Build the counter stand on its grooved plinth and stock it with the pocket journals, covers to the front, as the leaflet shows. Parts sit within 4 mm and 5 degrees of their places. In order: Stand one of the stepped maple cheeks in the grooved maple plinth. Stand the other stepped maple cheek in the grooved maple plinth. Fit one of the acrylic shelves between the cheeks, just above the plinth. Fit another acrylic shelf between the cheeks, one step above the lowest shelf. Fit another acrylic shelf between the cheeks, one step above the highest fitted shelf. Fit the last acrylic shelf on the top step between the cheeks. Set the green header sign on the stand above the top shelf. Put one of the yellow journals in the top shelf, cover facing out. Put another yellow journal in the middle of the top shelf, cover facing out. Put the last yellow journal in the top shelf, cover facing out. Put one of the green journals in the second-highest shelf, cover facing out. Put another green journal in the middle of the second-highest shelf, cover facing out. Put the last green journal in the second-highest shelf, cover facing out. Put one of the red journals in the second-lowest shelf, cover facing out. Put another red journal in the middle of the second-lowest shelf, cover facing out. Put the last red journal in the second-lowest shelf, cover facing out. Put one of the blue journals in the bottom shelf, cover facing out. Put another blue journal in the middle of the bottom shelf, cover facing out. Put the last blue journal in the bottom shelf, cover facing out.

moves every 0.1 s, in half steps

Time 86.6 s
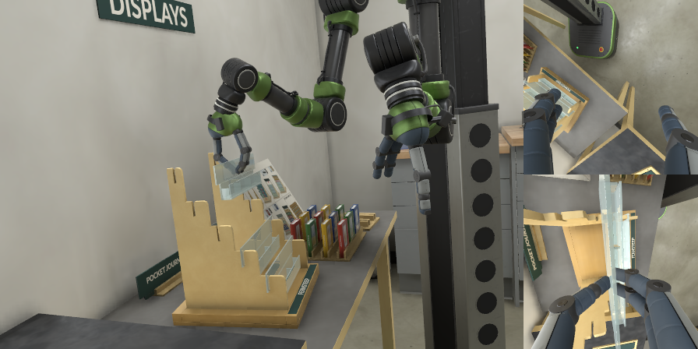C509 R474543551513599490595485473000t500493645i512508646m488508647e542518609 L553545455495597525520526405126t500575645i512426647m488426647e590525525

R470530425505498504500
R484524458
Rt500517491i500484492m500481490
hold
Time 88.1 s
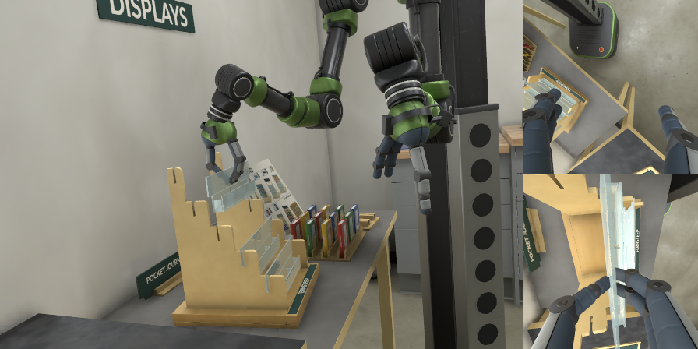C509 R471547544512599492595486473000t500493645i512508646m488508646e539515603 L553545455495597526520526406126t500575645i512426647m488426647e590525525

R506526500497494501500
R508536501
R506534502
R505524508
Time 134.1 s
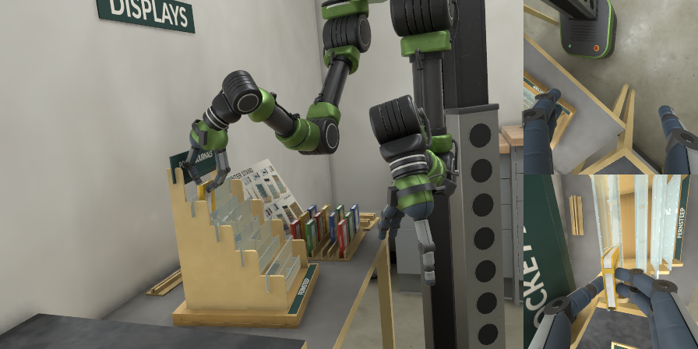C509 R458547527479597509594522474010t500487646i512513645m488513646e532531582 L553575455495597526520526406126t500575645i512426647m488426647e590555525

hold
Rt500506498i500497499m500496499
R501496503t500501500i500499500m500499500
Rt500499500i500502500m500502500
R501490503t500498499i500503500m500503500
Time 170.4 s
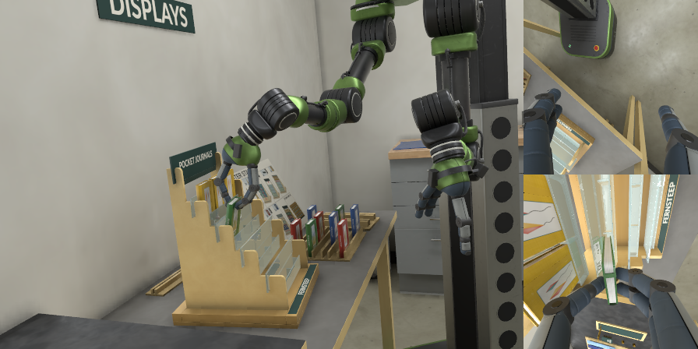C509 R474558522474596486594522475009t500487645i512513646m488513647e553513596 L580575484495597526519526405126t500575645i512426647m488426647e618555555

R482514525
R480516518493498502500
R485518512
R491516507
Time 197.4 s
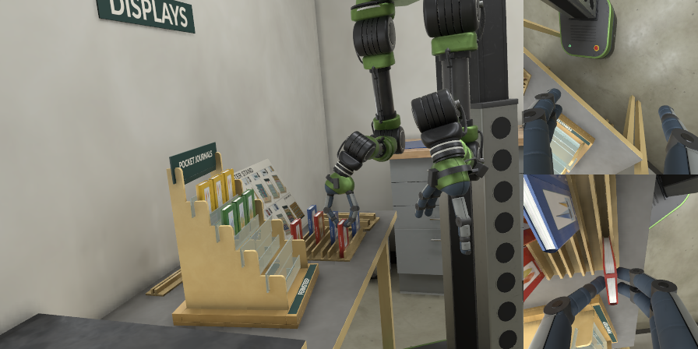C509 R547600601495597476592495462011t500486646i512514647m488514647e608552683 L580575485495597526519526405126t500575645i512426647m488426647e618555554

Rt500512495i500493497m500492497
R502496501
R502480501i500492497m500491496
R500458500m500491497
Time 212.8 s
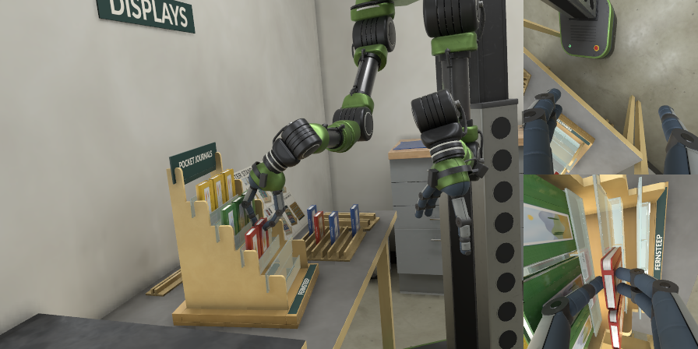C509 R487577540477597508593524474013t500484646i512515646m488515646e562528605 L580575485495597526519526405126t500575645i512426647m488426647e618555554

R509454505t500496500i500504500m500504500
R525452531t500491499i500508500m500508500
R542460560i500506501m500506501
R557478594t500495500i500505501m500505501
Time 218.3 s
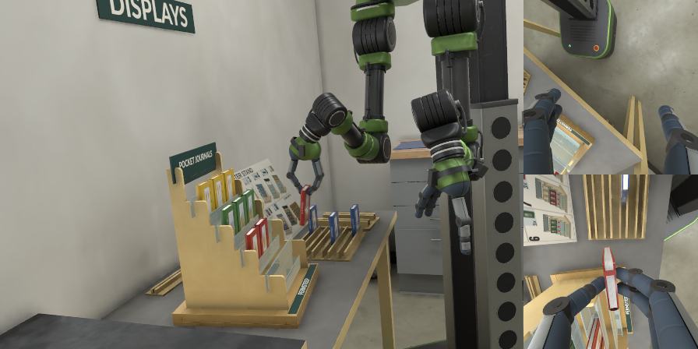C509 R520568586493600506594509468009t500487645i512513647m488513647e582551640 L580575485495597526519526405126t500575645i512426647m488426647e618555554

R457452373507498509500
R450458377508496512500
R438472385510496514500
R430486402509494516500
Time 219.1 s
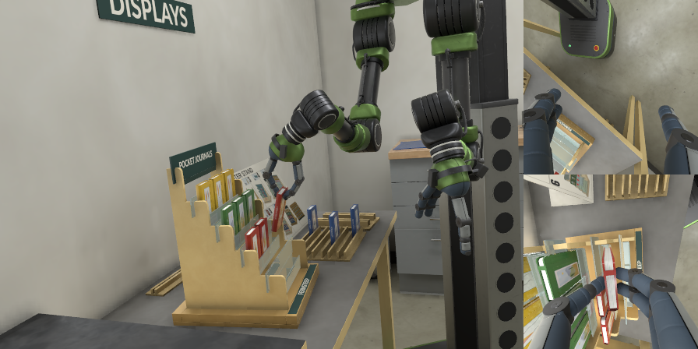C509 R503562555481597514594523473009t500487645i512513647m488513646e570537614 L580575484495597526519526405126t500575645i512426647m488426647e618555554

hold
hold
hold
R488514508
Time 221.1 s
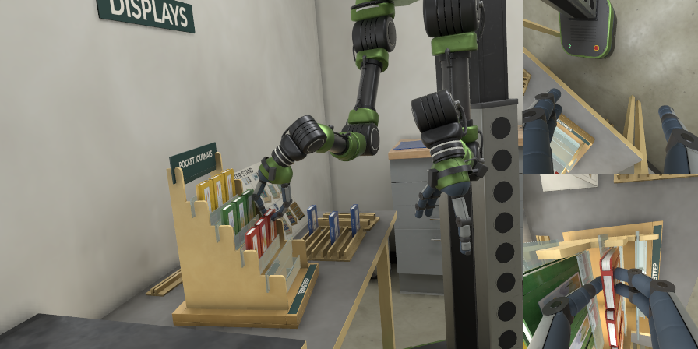C509 R493577559478597508594523474009t500485646i512512646m488512645e569541621 L580575484495597526519526405126t500575645i512426647m488426647e618555554

hold
hold
hold
Rt500506498i500496499m500497499
R499498502t500499500i500499500m500499500
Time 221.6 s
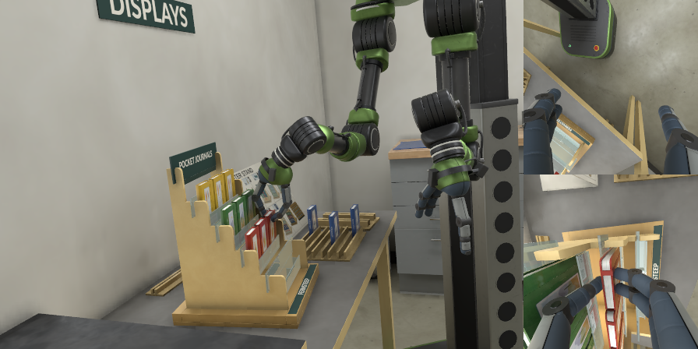C509 R493577559478597507594523474010t500485646i512512646m488512646e569541621 L580575485495597526519526405126t500575645i512426647m488426647e618555554

R499496502t500499500i500501500m500501500
R501490503t500498500i500503500m500503500
R504472501t500497499i500504500m500504500
R511452506t500493499i500509500m500509500
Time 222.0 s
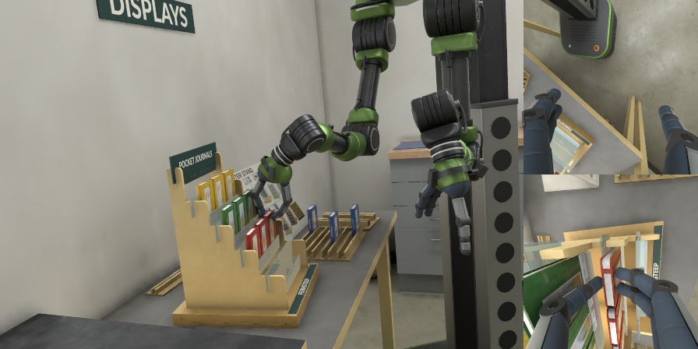C509 R493576559478597508594524474016t500482646i512514646m488514646e569541621 L580575485495597526519526405126t500575645i512426647m488426647e618555554

R529442530500500500500t500493500i500509501m500509501
R551444559503500497500t500495500i500507500
R569458591
R578472612504500495500i500502500
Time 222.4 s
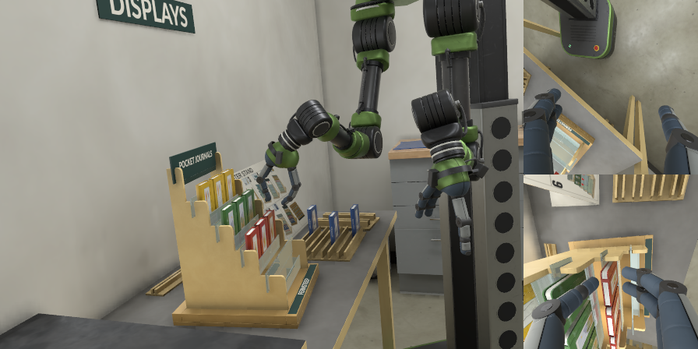C509 R501567568478597508594523474031t500475645i512523646m488523647e573544626 L580575484495597526519526405126t500575645i512426647m488426647e618555554

R579488627506500496500m500501500
R574500634507502494500
R563512641507502492500
R552522643508504490500
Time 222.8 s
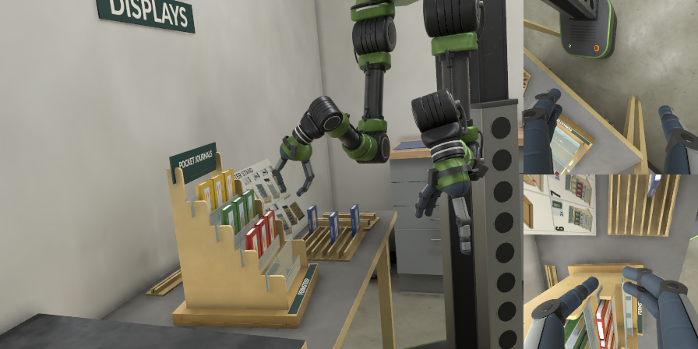C509 R512567589481598511594521474032t500475645i512524646m488524647e582551641 L580575485495597526519526405126t500575645i512426647m488426647e618555554

R540532645509506486500
R531536646508508484500
R533536647510512480500
R538532646509514476500
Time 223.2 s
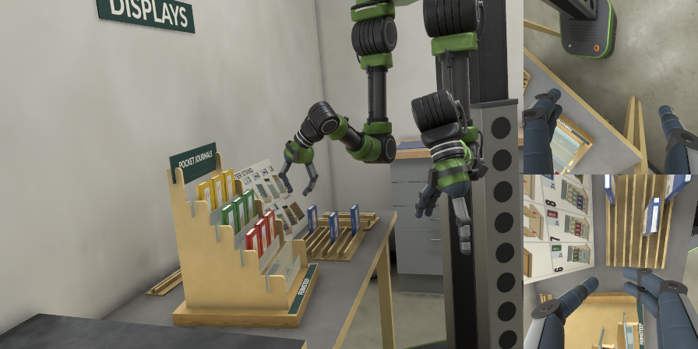C509 R517573611491598516595513471032t500475645i512524646m488524647e590554655 L580575485495597526519526405126t500575645i512426647m488426647e618555554

R543532644509514476500
R545534644508512477500
R541540643505510481500
R537548642504508484500
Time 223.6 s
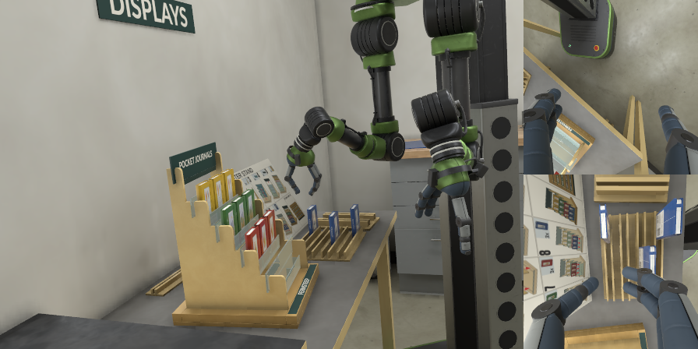C509 R524579634504598520594503465032t500475645i512524646m488524647e600555665 L580575485495597526519526405126t500575645i512426647m488426647e618555554

R533556636503508486500
R530562626502506488500
R523562600502506490500
R516556572
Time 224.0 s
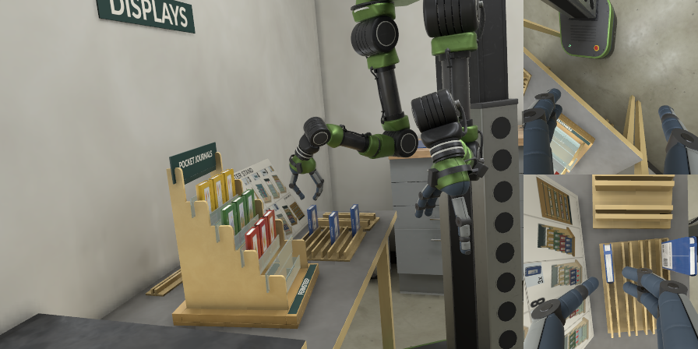C509 R528588653512597520592497462032t500475645i512524646m488524647e613553670 L580575485495597526519526405126t500575645i512426647m488426647e618555554

R509538540501502496500
R506522519
hold
hold
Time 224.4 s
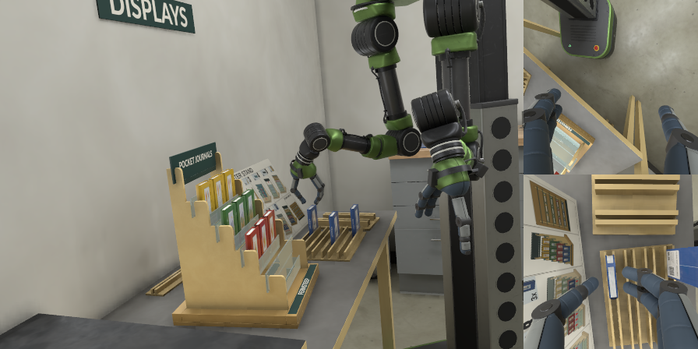C509 R528592657513597520592496461032t500475645i512524646m488524647e616552670 L580575485495597526519526405126t500575645i512426647m488426647e618555554

hold
hold
R502516501t500505500i500495500m500495500
R504534501
R504546501t500505500i500495500m500495500
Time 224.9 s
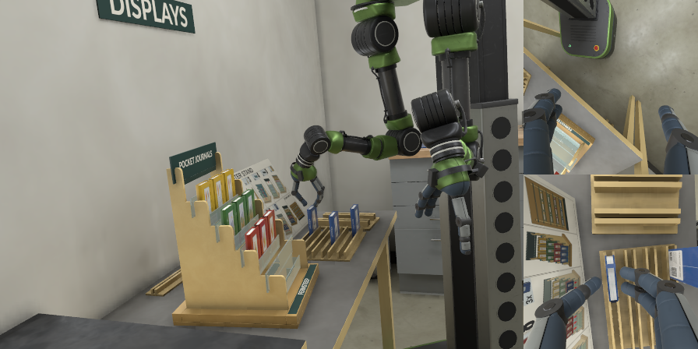C509 R529594657513597521592496461025t500478645i512521646m488521647e616552670 L580575485495597526519526405126t500575645i512426647m488426647e618555554

R504544501t500505500i500495500m500495500
R504532501t500505500i500495500m500495500
Rt500505500i500495500m500495500
Rt500505500i500495500m500495500
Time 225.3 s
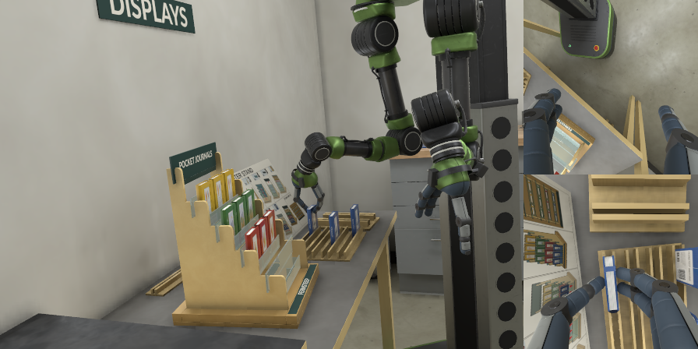C509 R529600657513597521592496461013t500485646i512515647m488514647e617552671 L580575485495597526519526405126t500575645i512426647m488426647e618555554

Rt500505500i500495500m500495500
Rt500502499i500499499m500498499
Rt500505497i500496498m500496498
Rt500509496i500493497m500493497
R500496500t500510496i500492497m500492497
R500478500t500510496m500492497
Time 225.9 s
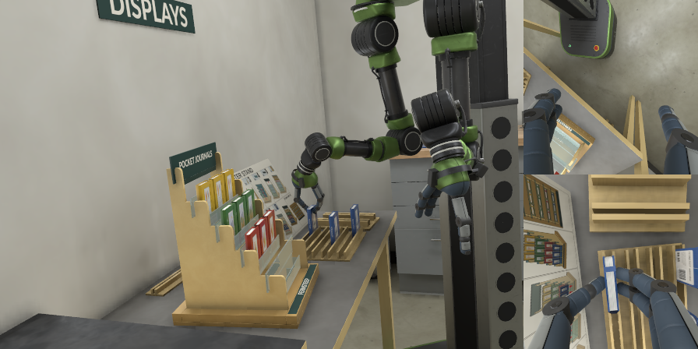C509 R529600657513597521592496461010t500487645i512513646m488513647e618552671 L580575485495597526519526405126t500575645i512426647m488426647e618555554

R500456500
R501434496501500503500
R500422487
R498422454504500508500
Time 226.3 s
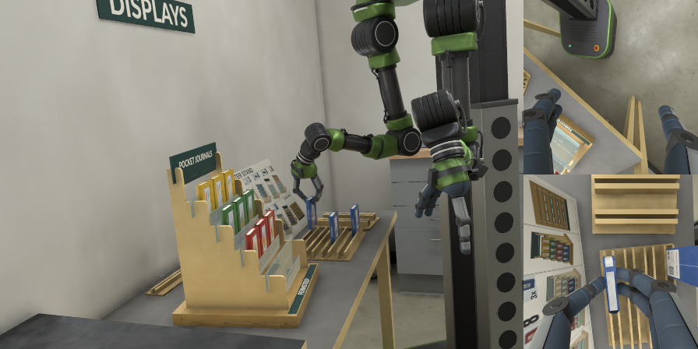C509 R529590655512597521592497461009t500487645i512513646m488513647e616552671 L580575485495597526519526405126t500575645i512426647m488426647e618555554

R492430418504498512500
R489440385505496517500
R488450365504494518500
R488456355501494520500
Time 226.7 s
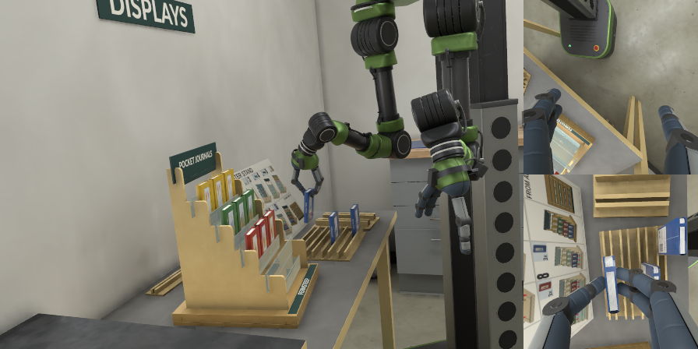C509 R527581638503597524593506463009t500487645i512513646m488513647e607554670 L580575485495597525519526405126t500575645i512426647m488426647e618555554

R488460353499492519500
R491464352497490520500
R493464352495486519500
R495464353496486516500
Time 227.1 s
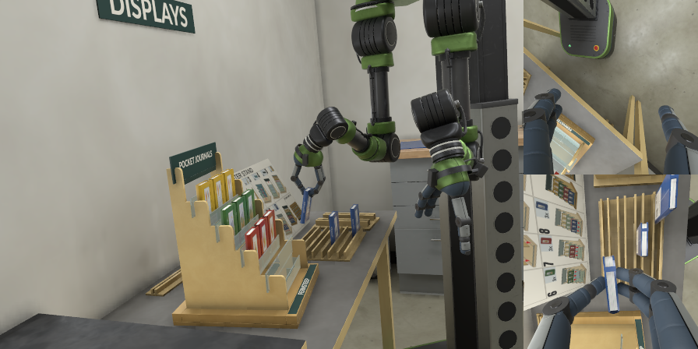C509 R524575614491597523594516469009t500487645i512513646m488513647e596555662 L580575485495597525519526405126t500575645i512426647m488426647e618555554

R493462352498488512500
R493464352501490509500
R495466351502492507500
R498470350
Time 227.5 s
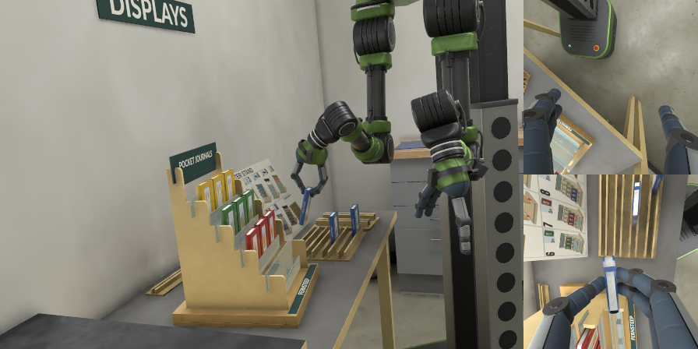C509 R523570591485596523594521474009t500487645i512513646m488513647e587553646 L580575485495597526519526405126t500575645i512426647m488426647e618555554

R502476349500498504500
R501486349499500504500
R497498354
R481520367497500503500
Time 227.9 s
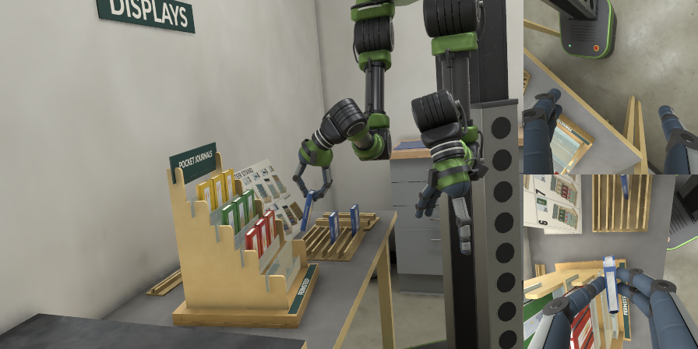C509 R523569567483596524594523474009t500487645i512513646m488513647e581547627 L580575484495597526519526405126t500575645i512426647m488426647e618555554

R465540387
R456552424497502501500
R455552460
R467538486
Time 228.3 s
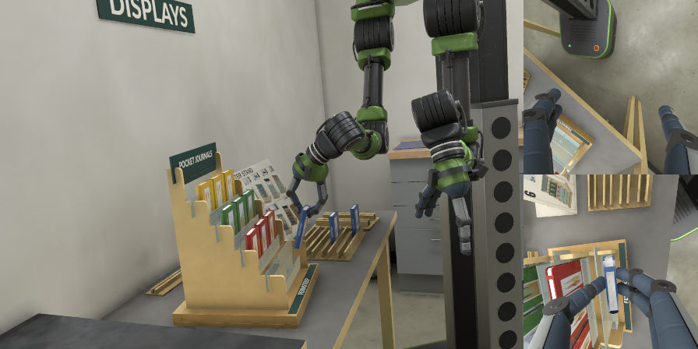C509 R516576554482596523593524473009t500487645i512513646m488513647e577540615 L580575484495597526519526405126t500575645i512426647m488426647e618555554

R482520498496500500500
hold
hold
hold
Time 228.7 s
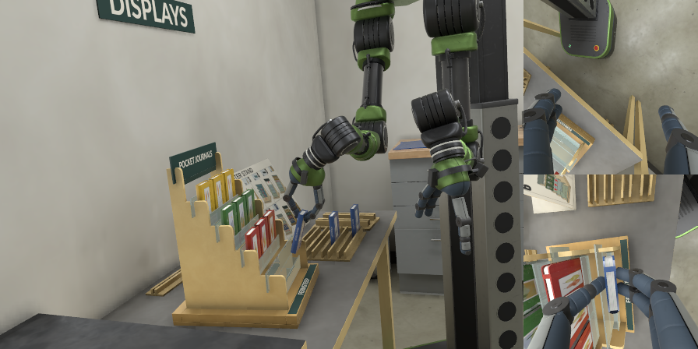C509 R514578554482596522593523473009t500487645i512513646m488513647e576540615 L580575485495597526519526405126t500575645i512426647m488426647e618555554

R487516506
R475532510497498501500
R474544512
R482542508
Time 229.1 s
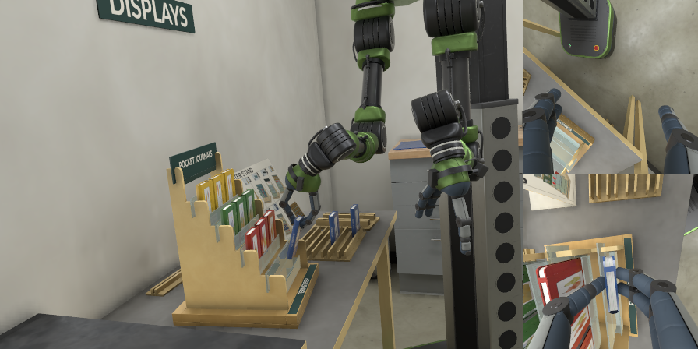C509 R511583555482596521594523473009t500487645i512513646m488513647e575540616 L580575484495597526519526405126t500575645i512426647m488426647e618555554

R493532506
R499522504
R502512507
R504506508500500500500
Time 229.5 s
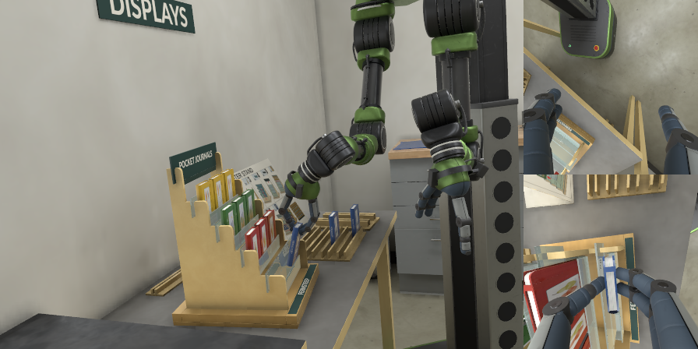C509 R511587555482596521594523474009t500487645i512513646m488513646e575540617 L580575484495597526519526405126t500575645i512426647m488426647e618555554

R502508505503502499500
R497512501507502498500
R487514495511504498500t500509497i500492497m500491497
R477512492511504498500
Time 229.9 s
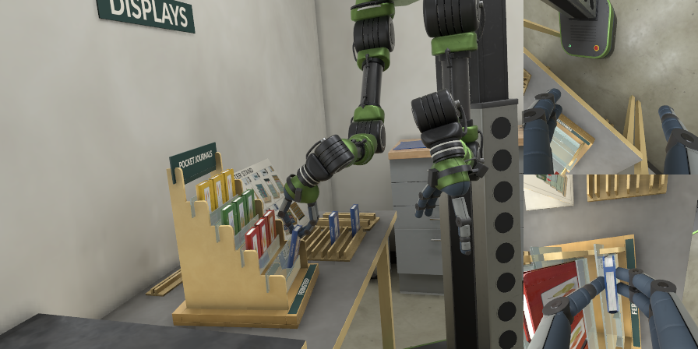C509 R510589555483595525593523473010t500486645i512513646m488513646e574539615 L580575485495597526519526405126t500575645i512426647m488426647e618555554

R474514497509502499500
R476514502
R483516506
R492514505
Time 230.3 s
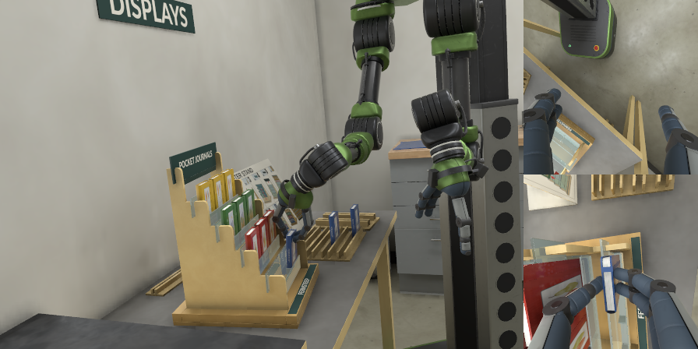C509 R506591555484595528593524473010t500485646i512512645m488513646e571536612 L580575484495597526519526405126t500575645i512426647m488426647e618555554

R497510503t500511495i500495498m500492497
hold
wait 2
R501500503500502500500t500508497i500497499m500494498
R500498504t500503499i500499500m500498500
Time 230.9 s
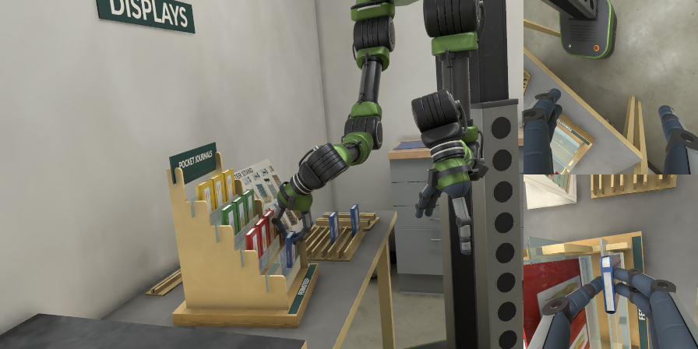C509 R506592555484595528593523473010t500485646i512512645m488513646e570536611 L580575485495597526519526405126t500575645i512426647m488426647e618555554

R501496503t500499500i500501500m500501500
R501490503t500498500i500502500m500502500
R503472499t500497500i500503500m500503500
R508454501t500496500i500504500m500504500
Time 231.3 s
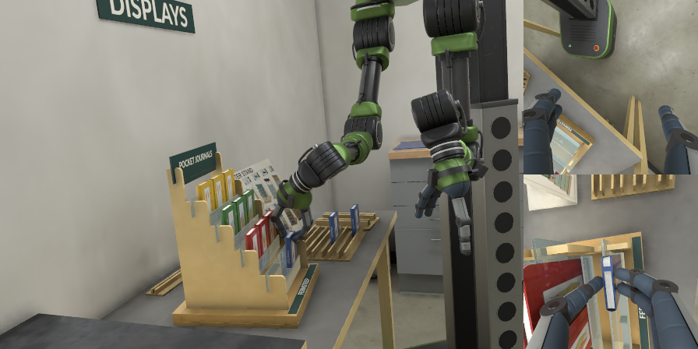C509 R506590555484595528593523473016t500482646i512514645m488515646e570536611 L580575484495597526519526405126t500575645i512426647m488426647e618555554

R525448524t500492500i500509501m500508500
R546454553i500508501m500508500
R566468586i500506501
R579480608
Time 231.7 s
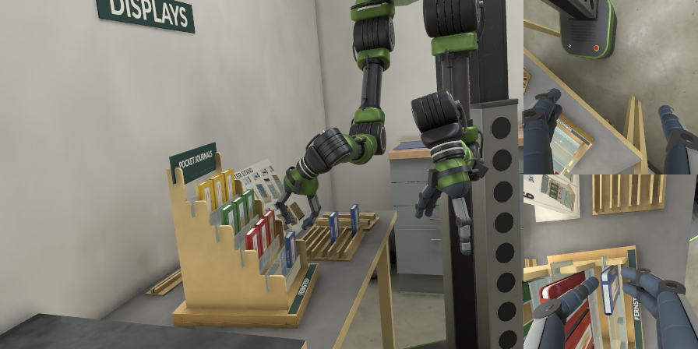C509 R512583563484595527593524473031t500475646i512522646m488523646e575541618 L580575484495597526519526405126t500575645i512426647m488426647e618555554

R586490619i500502500
R586496624
R586500626499502497500i500501500
R586502626
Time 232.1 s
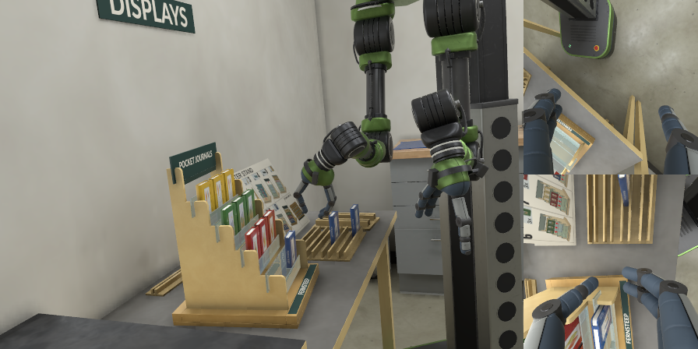C509 R526583582484595527593523472032t500475646i512524646m488524646e585551637 L580575485495597526519526405126t500575645i512426647m488426647e618555554

R585504627497502497500
R582504629496502494500
R580504630490502492500
R578504629487504489500
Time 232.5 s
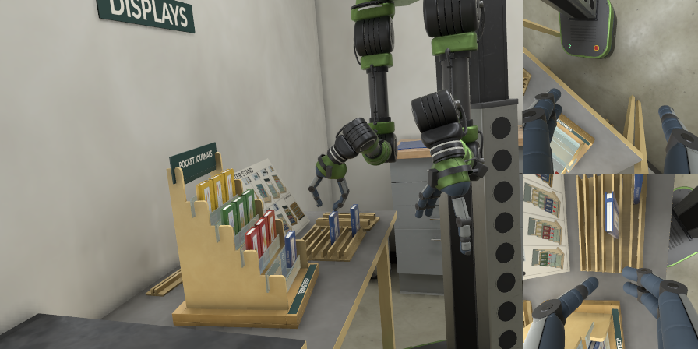C509 R537584599487596524594520471032t500475646i512524646m488524646e594555657 L580575485495597526519526405126t500575645i512426647m488426647e618555554

R580506630485506490500
R580506630485508490500
R580508630483508489500
R578512629481506489500
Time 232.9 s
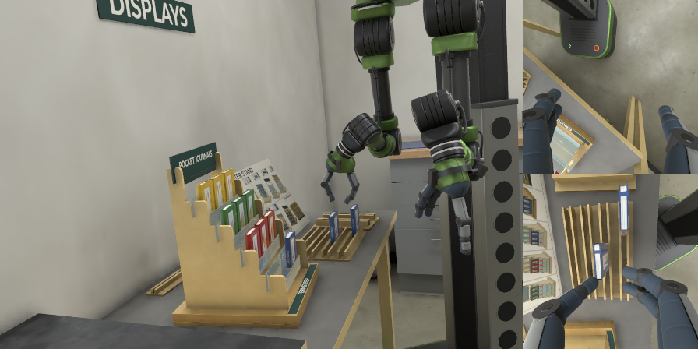C509 R551585622494599514593511466032t500475646i512524646m488524646e605553681 L580575485495597526519526405126t500575645i512426647m488426647e618555554

R575520626480506486500
R571526618478506485500
R558532596480506486500
R543534569481504489500
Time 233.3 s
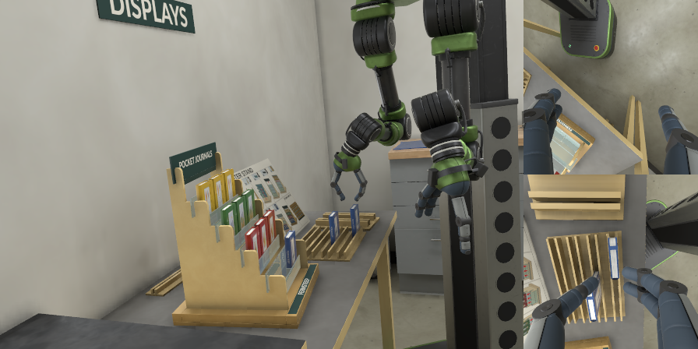C509 R561589640501600503593500462032t500475646i512524646m488524646e620542703 L580575485495597526519526405126t500575645i512426647m488426647e618555554

R526526539
hold
hold
R501500503498500499500
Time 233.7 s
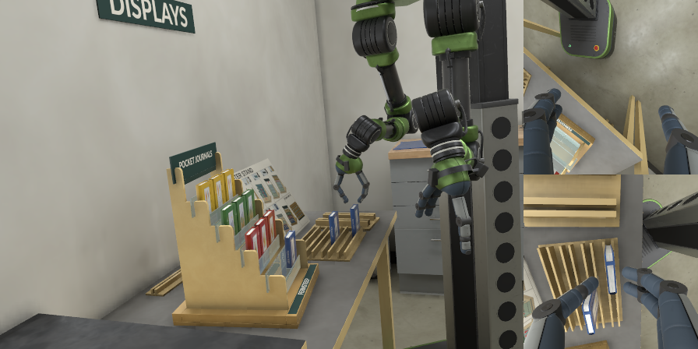C509 R564592643504600499592496462032t500475646i512524646m488524646e628537706 L580575485495597526519526405126t500575645i512426647m488426647e618555554

hold
hold
R500500500
hold
R500504500t500505499i500496500m500496500
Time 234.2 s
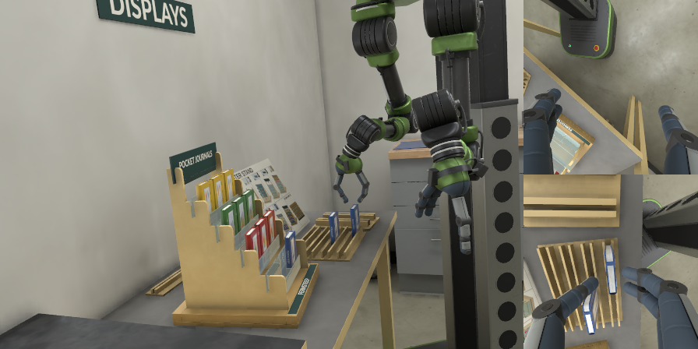C509 R563592643504600498592496462032t500475646i512524646m488524646e629537706 L580575485495597525519526405126t500575645i512426647m488426647e618555554

R501518498t500506499
R501536496500502500500t500506500i500496500m500496500
R501546496t500505500i500496500m500496500
R503544499t500504500i500496500m500496500
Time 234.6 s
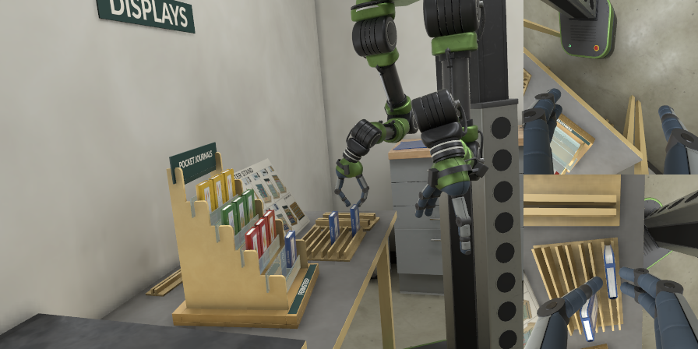C509 R563596642504600498592496461021t500481645i512519646m488519646e628537706 L580575485495597525519526405126t500575645i512426647m488426647e618555554

R502532501t500505500i500496500m500496500
Rt500505500i500496500m500496500
Rt500505500i500496500m500496500
Rt500502500i500495500m500496500
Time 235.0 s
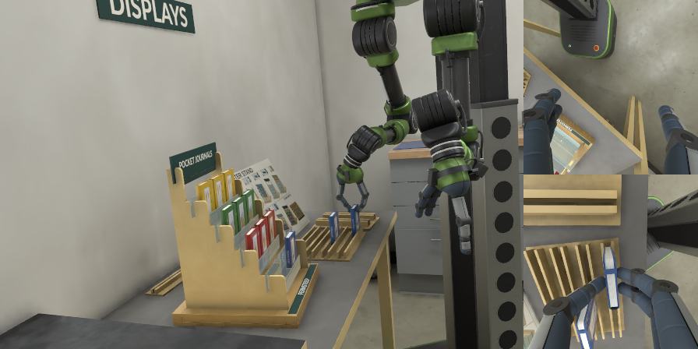C509 R564600642504600498592496461012t500486646i512515647m488515647e628537706 L580575485495597525519526405126t500575645i512426647m488426647e618555554

Rt500502499i500499499m500499499
Rt500506497i500496498m500496498
Rt500510495i500494497m500494497
R500496500t500510495i500492497m500493497
R500478500t500509496
